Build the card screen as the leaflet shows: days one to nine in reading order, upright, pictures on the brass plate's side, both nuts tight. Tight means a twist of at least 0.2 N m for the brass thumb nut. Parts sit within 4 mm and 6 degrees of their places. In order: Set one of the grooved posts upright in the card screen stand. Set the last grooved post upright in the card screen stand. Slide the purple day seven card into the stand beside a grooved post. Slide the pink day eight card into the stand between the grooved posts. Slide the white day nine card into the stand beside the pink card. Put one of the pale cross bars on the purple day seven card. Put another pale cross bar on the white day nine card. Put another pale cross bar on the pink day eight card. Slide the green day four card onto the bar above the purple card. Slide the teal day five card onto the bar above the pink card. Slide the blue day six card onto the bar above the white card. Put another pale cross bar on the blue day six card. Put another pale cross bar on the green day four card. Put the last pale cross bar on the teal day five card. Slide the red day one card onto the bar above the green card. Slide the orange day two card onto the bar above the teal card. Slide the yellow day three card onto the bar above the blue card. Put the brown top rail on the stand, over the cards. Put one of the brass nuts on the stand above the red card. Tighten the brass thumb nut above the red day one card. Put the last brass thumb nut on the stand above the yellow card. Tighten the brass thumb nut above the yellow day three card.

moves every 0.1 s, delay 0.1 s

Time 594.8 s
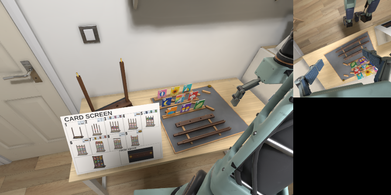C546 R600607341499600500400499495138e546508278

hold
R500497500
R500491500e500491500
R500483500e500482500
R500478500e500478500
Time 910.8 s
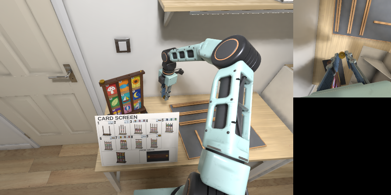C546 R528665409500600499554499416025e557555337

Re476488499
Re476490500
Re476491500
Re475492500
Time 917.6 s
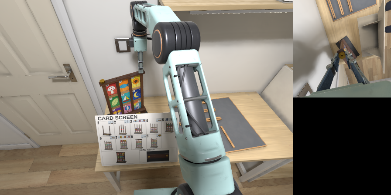C546 R491619417500600500500500400025e515543332

R500500499500546500500
R500500499500547500500
R500500498500547500500
R500500499499548500500
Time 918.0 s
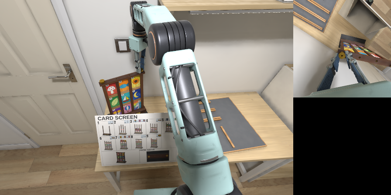C546 R491619417499600500435500424025e512543331

R500500499499547500500
R499500499500547500500
R499500498500547500500
R499500499500547500500
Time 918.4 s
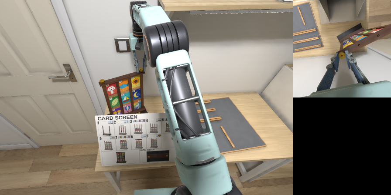C546 R491619417500600501401500486025e509543331

R499500499499547500500
R499500499500546500500
R498500499500547500500
R498500499500547500500
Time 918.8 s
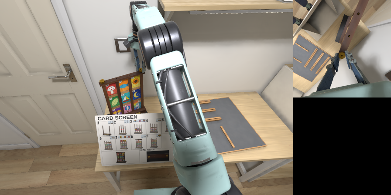C546 R492619417501600500415501553025e506544330

R498500499500546500500
R498500500500547501500
R498500500500548501500
R498500500500547500500
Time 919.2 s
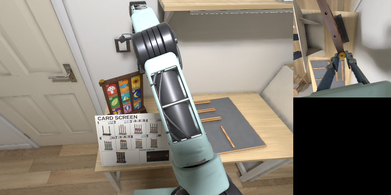C546 R492619417501600500471501596025e504545330

R498500500500546500500
R499500500500547500500
R499500501500548500500
R499500501500548500500
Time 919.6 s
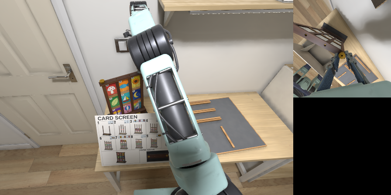C546 R492619417501600499540501591025e501547331

R499500501500546500500
R499500501500544500500
R499500501500527500500
hold
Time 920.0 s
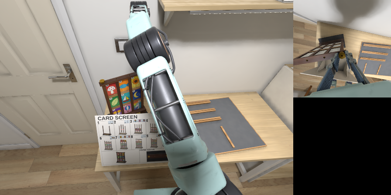C546 R492619417500600498590501544025e500548331

R499500501501501500500
hold
R500500501500500500500
hold
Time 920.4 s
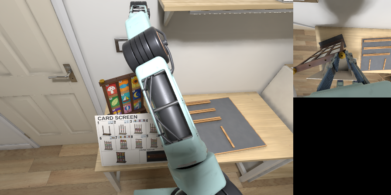C546 R492619417500600498593500536025e499548331

hold
R500500501500490500515
R500500502500478500509
R500500501500463500500
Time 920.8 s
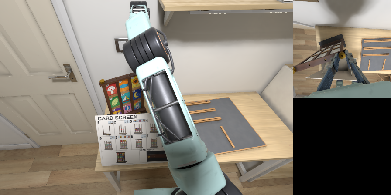C546 R492619417500600498591500541027e499549331

R500500500500451500500
R500499500500445500500
R501499500500445500500
R500500500500445501500
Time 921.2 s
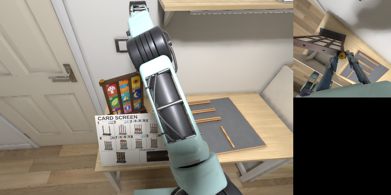C546 R491618417502600499536501593034e502547331

R500500500500445501500
R500500500500445500500
R500500500500444500500
R500500500500445500500
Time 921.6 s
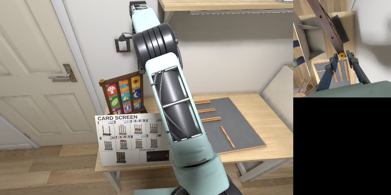C546 R491618417501600499465501594034e505545331

R500500500500444500500
R500500500500444500500
R500500500500445500500
R500500500500444500500
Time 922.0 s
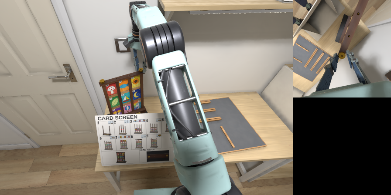C546 R491619417501600500404501527034e509543331

R500499500500444500500
R500499500500445500500
R500500500500445500500
R500500500500444500500
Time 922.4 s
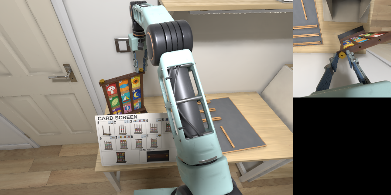C546 R491618417500600501410500456034e512543331

R500500500500444500500
R500500500500445500500
R500500501500445500500
R500500500500445500500
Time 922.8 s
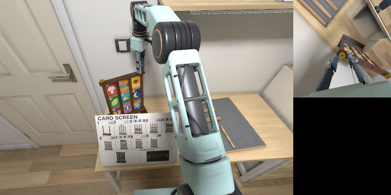C546 R491618417499600500473500404034e516543333

R500500500500444500500
R500500500500444500500
R500501500500445500500
R500500500500445500500
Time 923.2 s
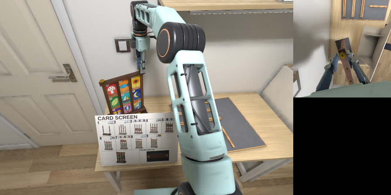C546 R491618417499600499562500422034e520545335

R500500500500445500500
R499500500500445500500
R500500500500448500500
R500500500500467500500
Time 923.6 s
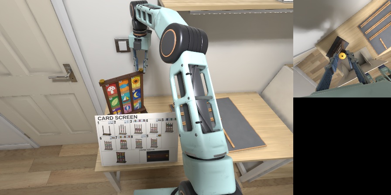C546 R491619417500600498598500482034e522546336

hold
hold
R500500500500500500500
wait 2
R500499500500510500466e497496496
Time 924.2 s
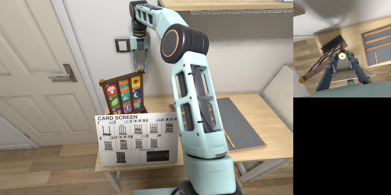C546 R491619417500600498599500512034e522547336

R500499499500522500500
R500499499500537500500
R500500499500549500500
R500500499500554500500
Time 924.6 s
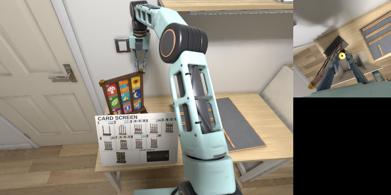C546 R491619417500600498598500480024e521546335

R500500499500555499500
R500500499500556499500
R500500500500556500500
R500500500499556500500
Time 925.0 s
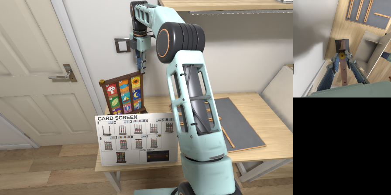C546 R491619417499600499552500414023e518544334

R499500500499555500500
R499500500500555499500
R499500500500555499500
R500500500500556500500
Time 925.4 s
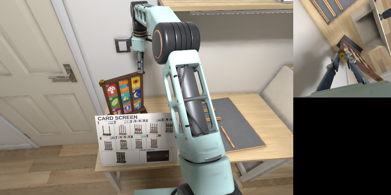C546 R491619417500600500470500404023e515543333

R500500500500555500500
R500501500500556500500
R500501500500556500500
R500501500500555500500
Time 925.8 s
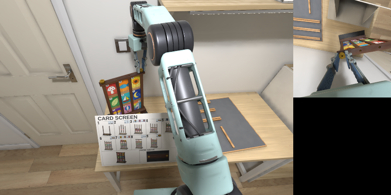C546 R492619417500600500409500459023e512543332

R500501500500556500500
R500501500499556500500
R500501500499556500500
R501501500500556499500
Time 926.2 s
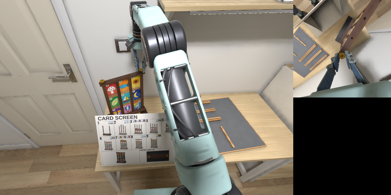C546 R491619417500600500408500540023e508544331

R501501500500556499500
R501501500500555499500
R501501500500557499500
R501501499500556499500
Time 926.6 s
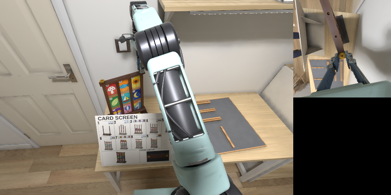C546 R491619417501600499468501595023e505545331

R501501499500555499500
R501501499499556499500
R501501499499556500500
R501501499500556500500e489505499
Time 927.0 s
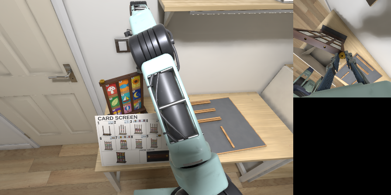C546 R491619417500600499550501587023e502547331

R501501499500552499500
R501501499499533499500
R501501499499512499500
hold
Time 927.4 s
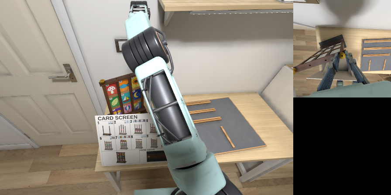C546 R492618417500600499594501535023e499548330

hold
R501501499500490500514
R501501499500478500510
R500501500500463500500
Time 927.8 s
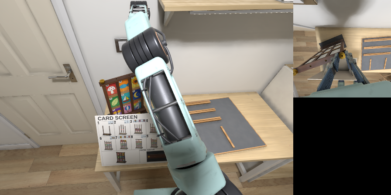C546 R492618417500600499593501537024e499548330

R499500501500450500500
R500500501500445500500
R500499500500445500500
R500499500500444500500
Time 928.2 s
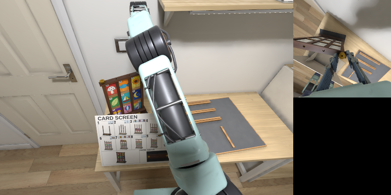C546 R492619417501600499549501587034e501547331

R500500500500443500500
R501500500500444501500
R500500500500445501500
R500500500500444500500
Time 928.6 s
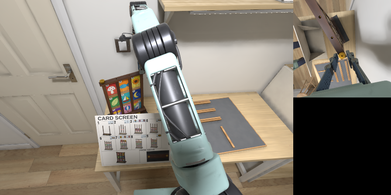C546 R492619417501600499468501595034e504545331

R500500499500444500500
R500500500500445500500
R500499500500444500500
R500500500500444500500
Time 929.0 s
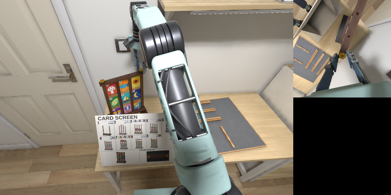C546 R492619417501600500408501539034e508544331

R500500500500445500500
R500500500500444500500
R500500500500445500500
R500500500500445500500
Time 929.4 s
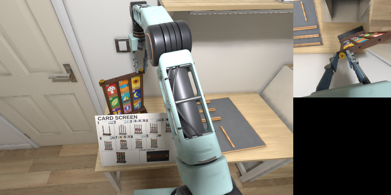C546 R491619417500600500410500457034e512543332

R500500500500444500500
R500500500499444500500
R500500499499445500500
R500500500500444501500
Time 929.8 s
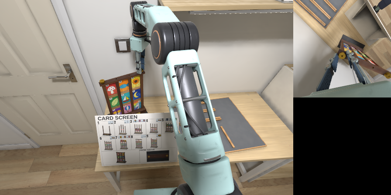C546 R491619417500600499471499404034e515544333

R500500500500444501500
R501500500500445500500
R500500500500444500500
R500500500500445500500
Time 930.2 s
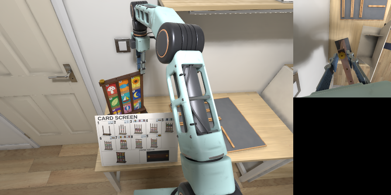C546 R492619417500600499561499421034e519545334

R500500500500445500500
R500500500500445501500
R500500500500449501500
R501500500500468500500
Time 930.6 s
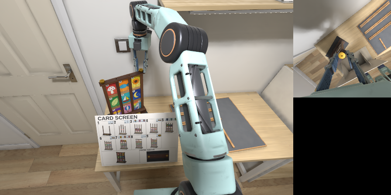C546 R491619417500600498598500482034e522546336

R500500500500488500500
hold
hold
R499500500500510500467
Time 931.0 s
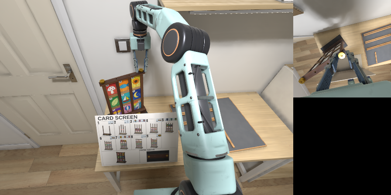C546 R492619417500600498599500511034e523546336

R499500500500522500500
R499500500500537500500
R499500500500549500500
R500500500500555499500
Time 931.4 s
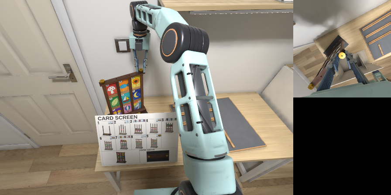C546 R491619417500600498598500479026e522546336

R500500500500556499500
R500500500500556499500
R500500500500556499500
R500500500500556499500
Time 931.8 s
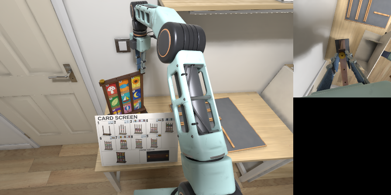C546 R491619417499600499550499414025e519544334

R500500500499556499500
R500500500499555500500
R500500500500556500500
R500500500500556499500
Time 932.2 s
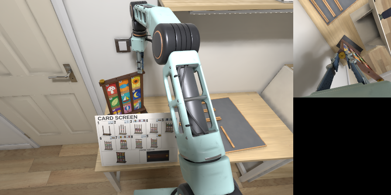C546 R491619417500600499469499405025e515544333

R500500500500556499500
R500500499500556499500e488500497
R500500499500556500500
R500500499500556500500
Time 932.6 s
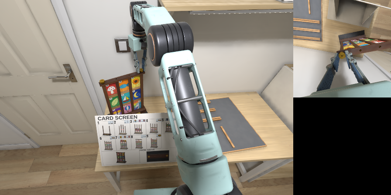C546 R491619417500600499409500459025e511544332

R500500499500555499500
R500501499499556499500
R499501499499556499500
R499501499500556499500
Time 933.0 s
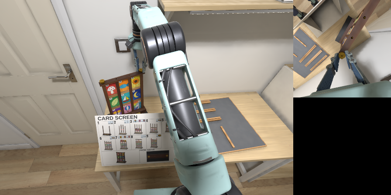C546 R492619417500600499409501542025e508545332

R499501499500556499500
R499501500500556500500
R499501500500556500500
R499501500500556499500
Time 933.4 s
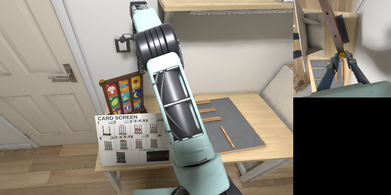C546 R492619417500600499470501595025e505546331

R499501500500555499500
R499501500500555500500
R499501500500556500500
R499501500500556499500
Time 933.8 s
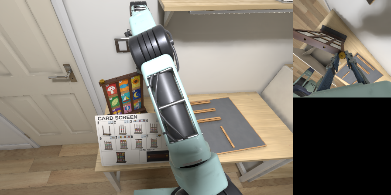C546 R492619417500600499551501586025e502547331

R499501501500552499500
R499501501500532500500
R499501501500511500500
hold
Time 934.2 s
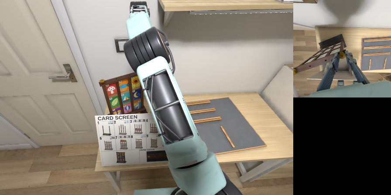C546 R491619417500600498595500532025e500548331

hold
R500500500500500500500
hold
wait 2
R500501500500489500514
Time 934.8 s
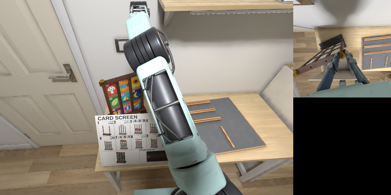C546 R491619417500600498595500531025e500548331

R500501500500477500509
R500501500500463501500
R500500501500451501500
R501499501500445501500
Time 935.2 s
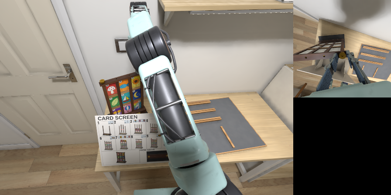C546 R491619417500600498574501567034e501548331

R500500500500445500500
R500500500501445500500
R500500500500443501500
R500499500500443501500
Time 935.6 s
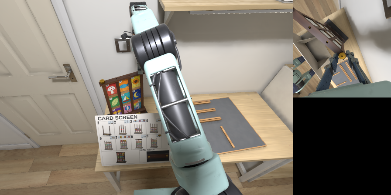C546 R491619417501600499499501600034e504546331

R500500500500445500500
R499500500500444500500
R500500500500444501500
R501500500500445501500
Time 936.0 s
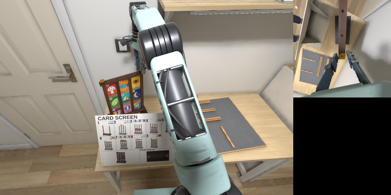C546 R491619417501600499425501566034e507545331

R501499500500444500500
R499500500500444500500
R500500500500444500500
R500500500500445500500
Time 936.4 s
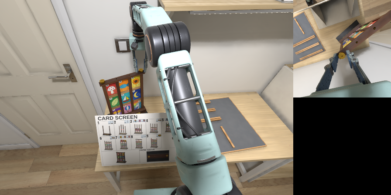C546 R491619417500600499401500488034e511544332

R500500500500444500500
R500501500500444501500
R500500500500444501500
R500499499500444500500
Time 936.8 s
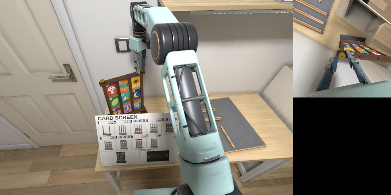C546 R491619417499600499452499412034e515544333

R500500499500445500500
R500501500500444500500
R500500501500444500500
R500500500500444500500
